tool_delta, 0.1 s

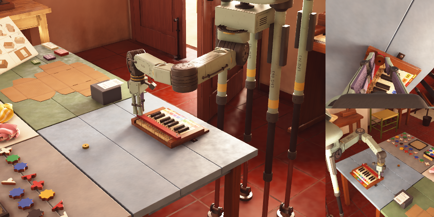R -133 933 1862, 0 100 0, 45 0 89, 26. Base. Camera 999, -1 45 89, 100 3 0

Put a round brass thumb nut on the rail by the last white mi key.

R500500502500500520511 B500500500
